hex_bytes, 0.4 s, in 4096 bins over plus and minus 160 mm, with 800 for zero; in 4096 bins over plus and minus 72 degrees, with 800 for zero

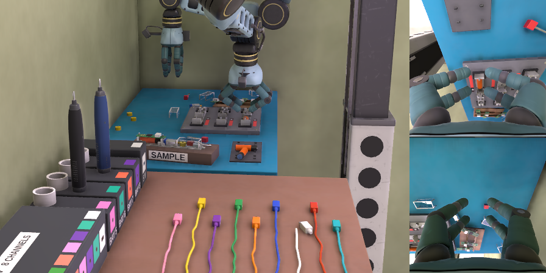R -98 429 2047, 0 100 1, 9 -1 100, 31, tips 18 -24 131, 19 24 131, -19 24 131, -19 -23 131. L 104 464 1693, 2 99 14, -99 0 17, 20, tips 19 18 109, 19 -18 109, -19 -18 109, -19 18 109. Base. Camera 526, 0 30 95, 100 0 0

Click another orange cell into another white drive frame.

7FF7FB7FE800800800B8D800800800800800800800800800800800800D3775A7A181A7F887FD24800800800800800800800800800800800800800800800
